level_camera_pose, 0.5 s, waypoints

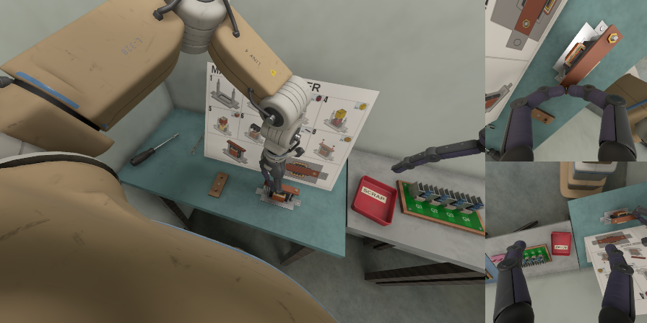R 342 271 137, 0 100 0, -83 0 55, 126, tips 0 -74 146, 0 74 147. L 81 511 279, 0 100 0, 38 0 -93, 4, tips 0 11 130, 0 -10 131. Base. Head 34 55. Camera 1497, 0 82 58, 100 0 0
R586568284500600500417500555126t500500500i500500500 L520628320500600500538500407004t500500500i500500500 B500500500 E500500

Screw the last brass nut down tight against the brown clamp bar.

R585568284 L520628319500600500483500402013t500505500i500495500
